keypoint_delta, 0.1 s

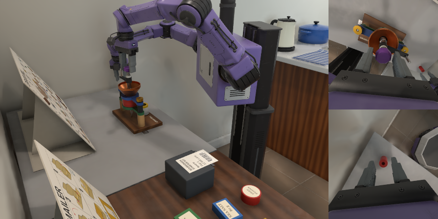R -258 539 1515, 4 99 17, 97 0 -23, 40. L -162 359 1140, 0 100 0, -72 0 70, 49. Base. Camera 613, -1 44 90, 100 2 0

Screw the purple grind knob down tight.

R500500500 L500499500481501464518501535 B500500500
